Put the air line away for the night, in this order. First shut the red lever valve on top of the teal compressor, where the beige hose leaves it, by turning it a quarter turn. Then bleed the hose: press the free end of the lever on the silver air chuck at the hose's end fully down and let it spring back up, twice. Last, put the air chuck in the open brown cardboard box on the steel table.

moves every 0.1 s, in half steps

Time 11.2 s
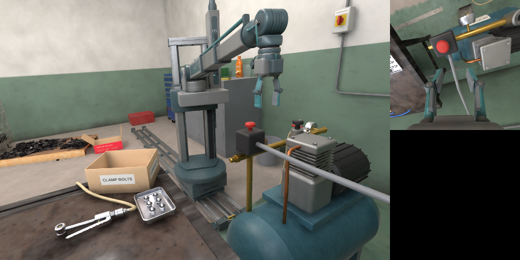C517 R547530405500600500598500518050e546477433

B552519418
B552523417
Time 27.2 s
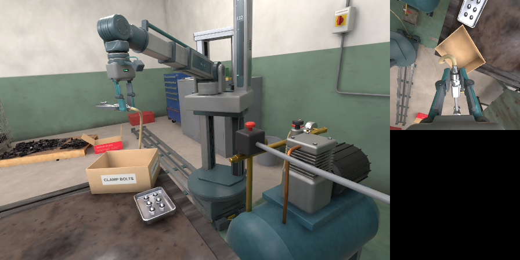C517 R439526416500600500440500420019e451474437

hold
hold
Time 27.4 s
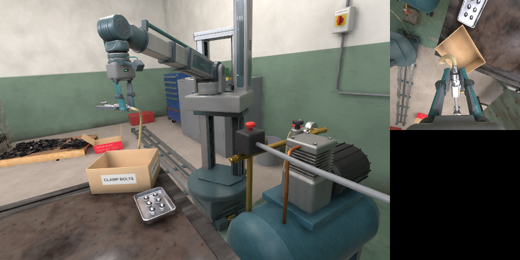C517 R439526416500600500440500420019e451474437

hold
hold
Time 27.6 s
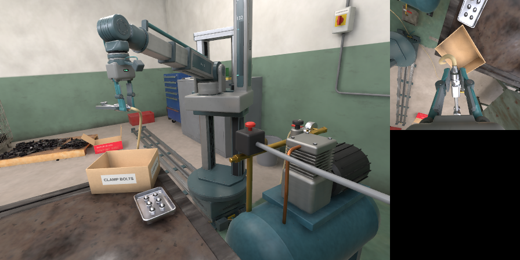C517 R439526416500600500440500420019e451474437

hold
hold
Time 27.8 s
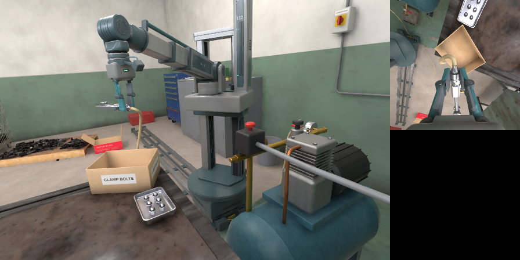C517 R439526416500600500440500420019e451474437

hold
hold
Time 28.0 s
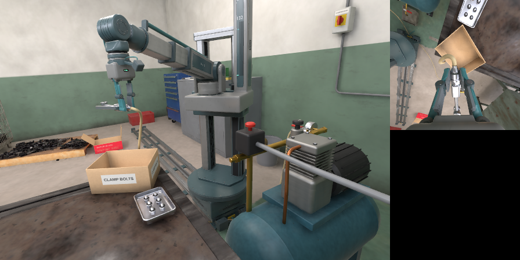C517 R439526416500600500440500420019e451474437

hold
hold
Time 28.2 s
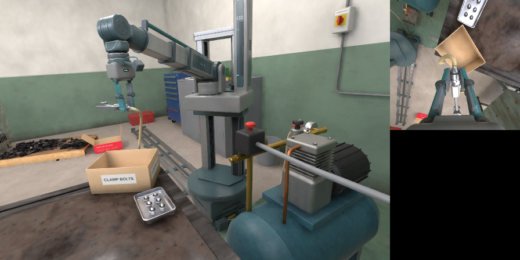C517 R439526416500600500440500420019e451474437

hold
hold
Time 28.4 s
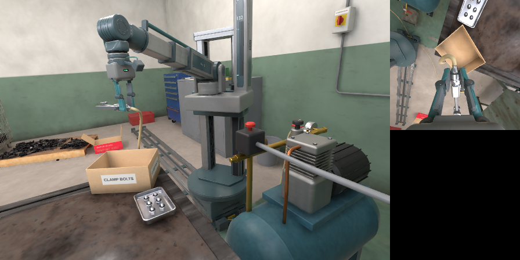C517 R439526416500600500440500420019e451474437

hold
hold
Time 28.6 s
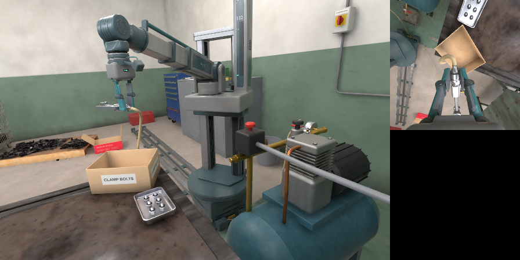C517 R439526416500600500440500420019e451474437

R500530490
R500562478
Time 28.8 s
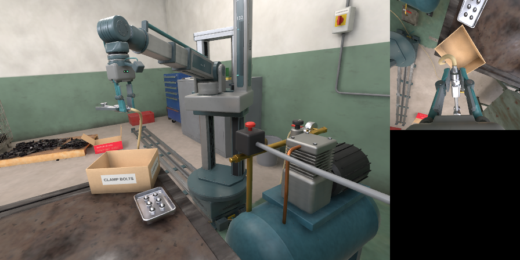C517 R439528415500600500440500420019e451475437

R499592468
R498600466
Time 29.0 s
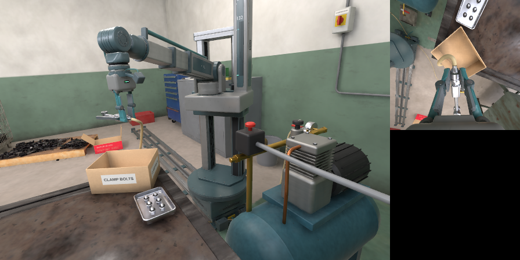C517 R439536412500600500440500420019e451481434

R499604468
R499606472
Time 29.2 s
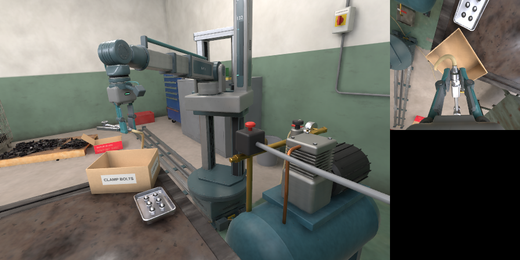C517 R439545409500600500440500420019e451489432

R500608476
R499610482
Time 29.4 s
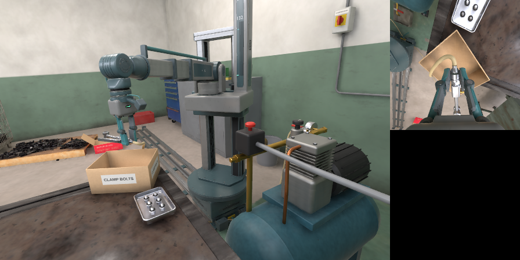C517 R439554407500600500440500420019e451497430

R500610490
R501608494
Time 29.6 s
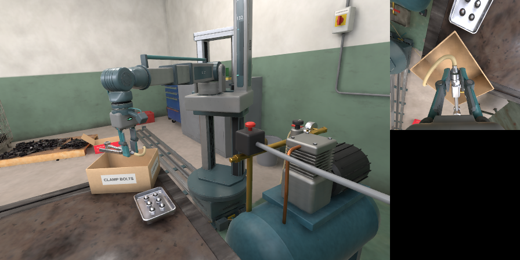C517 R439564407500600500440500420019e451505429

R502600498
R500592500
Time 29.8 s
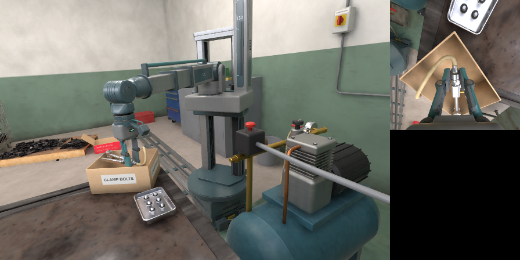C517 R439573406500600500440500420019e451513428

R500580500
R500570500
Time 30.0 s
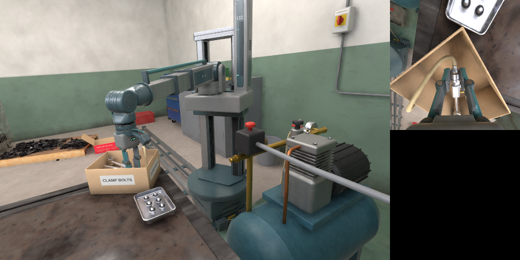C517 R439579406500600500440500420019e451519428

R500556500
R500546500
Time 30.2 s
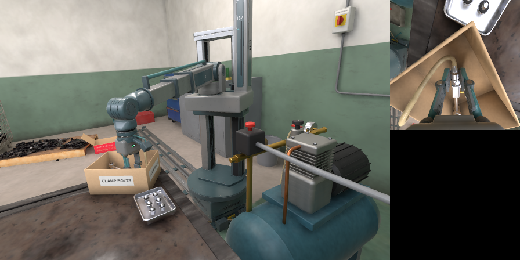C517 R439584406500600500440500420019e451523428

R500528500
hold
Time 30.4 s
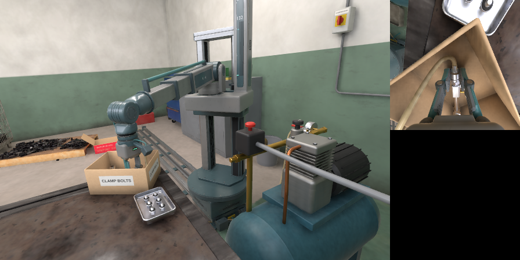C517 R439587406500600500440500420019e451526428

hold
R500500500
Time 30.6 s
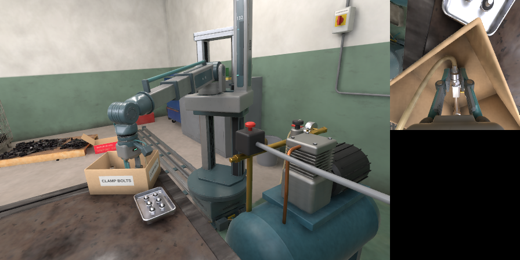C517 R439587406500600500440500420019e451527428

hold
hold
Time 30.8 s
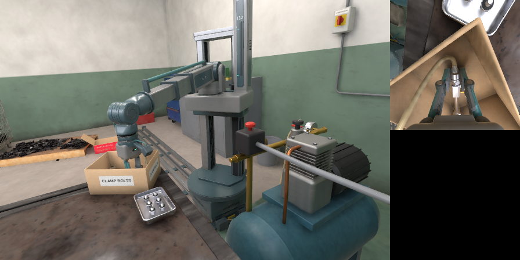C517 R439587406500600500440500420019e451527428

hold
hold
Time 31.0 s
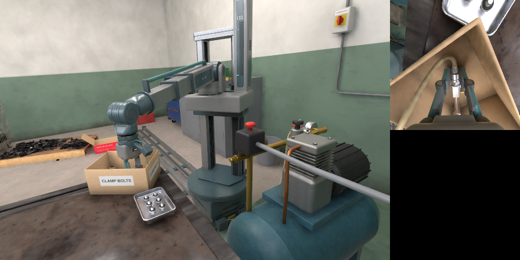C517 R439587406500600500440500420019e451527428

R500500500500500502515
R500500500500500500500
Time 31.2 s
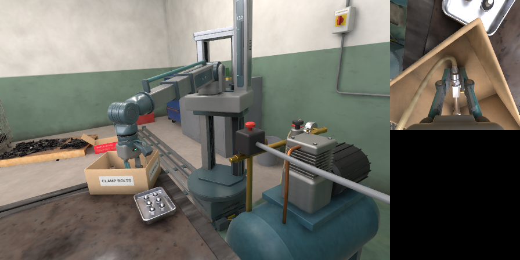C517 R439587406500600500440500420021e451527428

hold
hold
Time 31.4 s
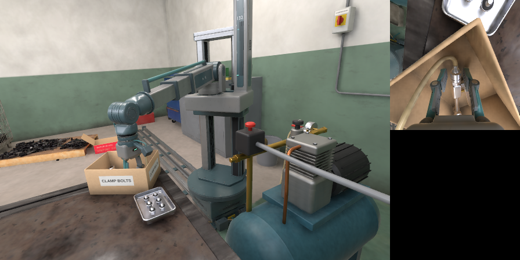C517 R439587406500600500440500420034e451527428

hold
R500480500
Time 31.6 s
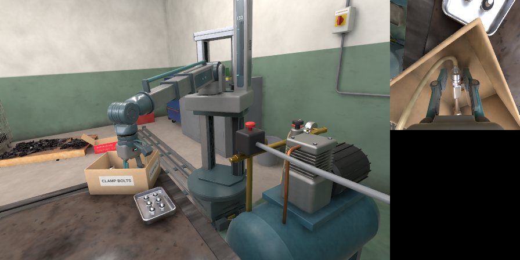C517 R439587406500600500440500420034e451527428

R500450500
R500412500
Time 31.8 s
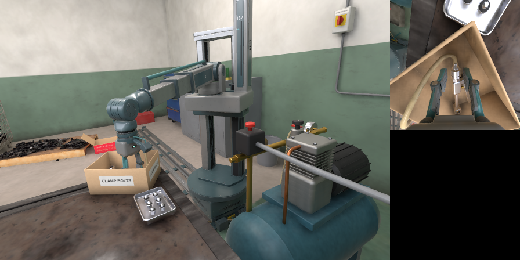C517 R439582406500600500440500420034e451524428

R500384500
R500366500
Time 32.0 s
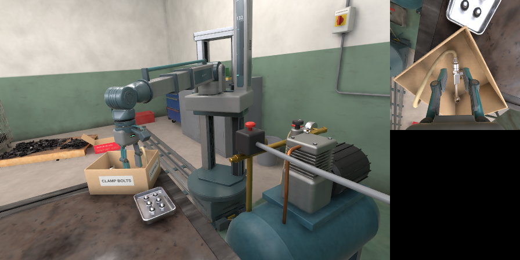C517 R439572406500600500440500420034e451516428

R500360500500500500540
R500364500500500500540
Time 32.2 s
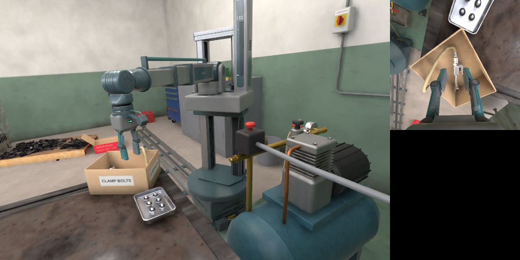C517 R439560406500600500440500420038e451506428

R500372500500500500540
R500388500500500500540
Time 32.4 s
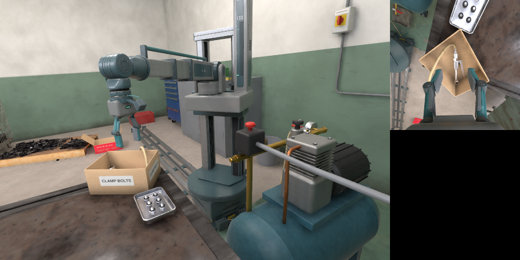C517 R439552406500600500440500420055e451497429

R500408500500500500540
R500436500500500500528
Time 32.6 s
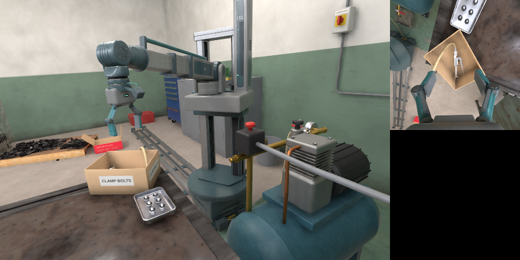C517 R439544406500600500440500420082e451490429

R500466500
hold
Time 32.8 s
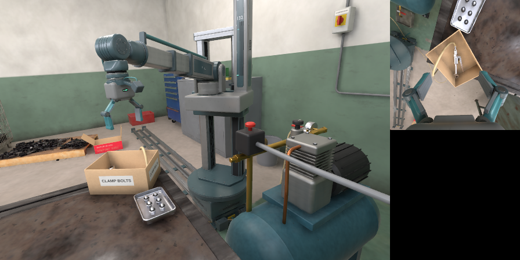C517 R439540406500600500440500420096e451486429

hold
hold
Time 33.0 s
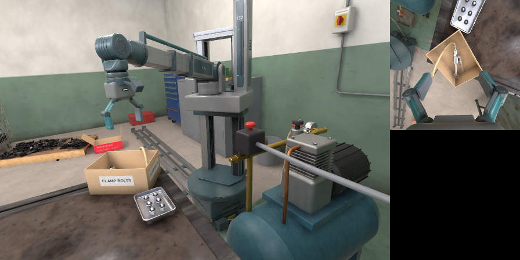C517 R439539406500600500440500420096e451486429

hold
hold
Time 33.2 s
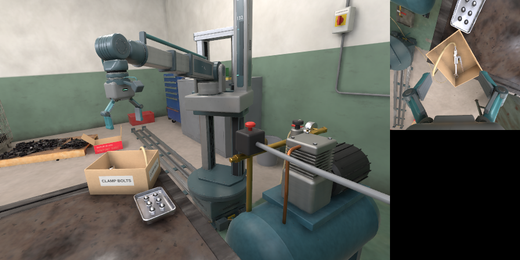C517 R439539406500600500440500420096e451486429

hold
hold
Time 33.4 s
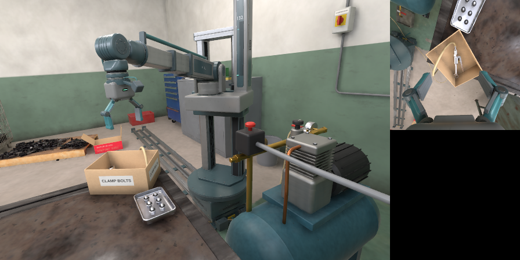C517 R439539406500600500440500420096e451486428

hold
hold
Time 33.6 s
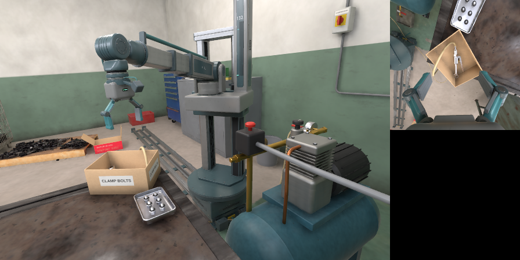C517 R439540406500600500440500420096e451486428

hold
hold
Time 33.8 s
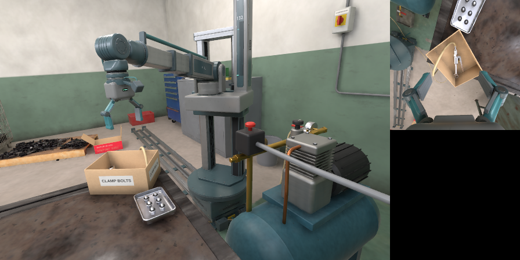C517 R439540406500600500440500420096e451486429

hold
hold
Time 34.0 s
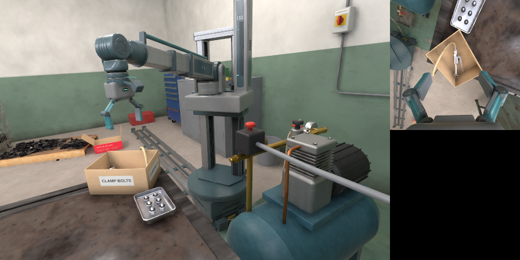C517 R439540406500600500440500420096e451486428

hold
hold
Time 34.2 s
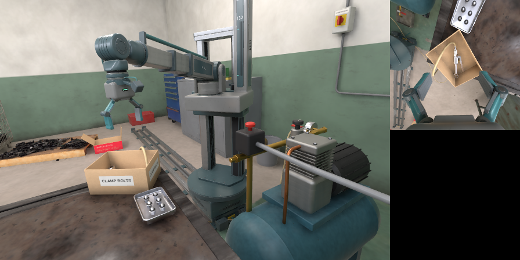C517 R439540406500600500440500420096e451486428

done
